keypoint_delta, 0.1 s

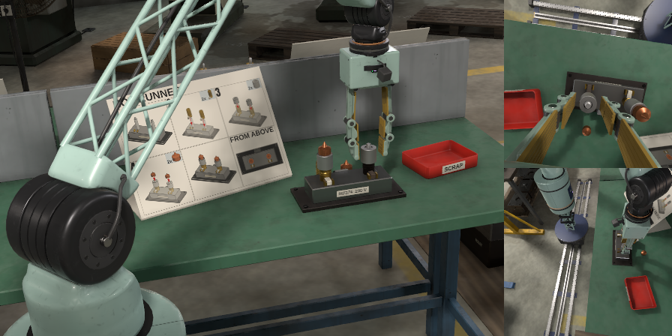R 235 719 1645, 0 100 0, -98 0 -20, 58. Camera 1691, -3 42 91, 100 7 0

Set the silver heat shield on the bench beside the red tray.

R500500500475499495524500505
